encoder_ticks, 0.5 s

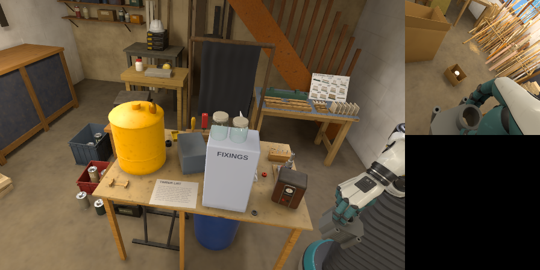R joints 79 -3 59 -17 -104 18, 662 -249 488, 0 0 -100, 91 -42 0, 35, tips 14 22 124, 24 70 125, 8 72 126, -10 43 56, -22 42 51. Torso joints 410. Base. Camera 1263 -305 1038, -62 -54 -57, -69 73 5
2951,2017,2724,1853,868,2257,35,14,22,124,24,70,125,8,72,126,-10,43,56,-22,42,51,410,0,0,2048

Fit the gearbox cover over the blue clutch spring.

2954,2018,2718,1854,870,2257,20,19,56,112,22,52,120,7,55,120,-10,43,56,-21,42,51,410,-137,-52,2140
